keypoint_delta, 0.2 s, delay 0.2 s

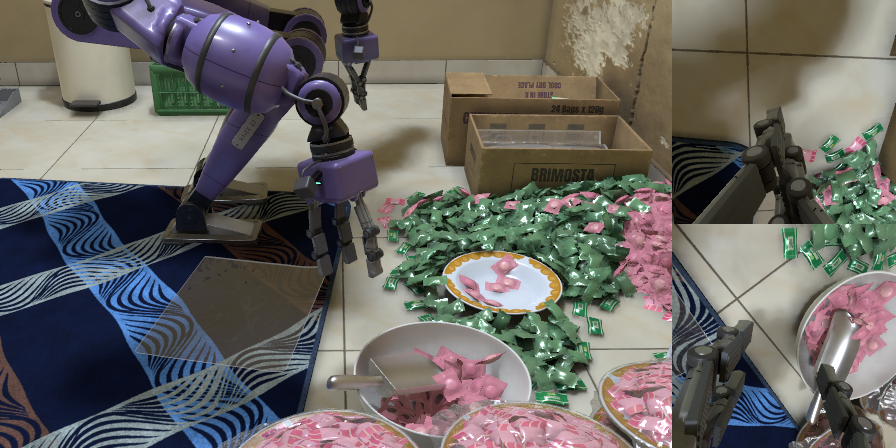R 26 537 899, 19 96 -19, 67 -26 -70, 70. L 60 529 1664, 9 100 2, 96 -9 26, 0. Camera 745, 0 47 88, 100 0 0

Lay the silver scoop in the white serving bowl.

R482473525494503507507497493 L500500500
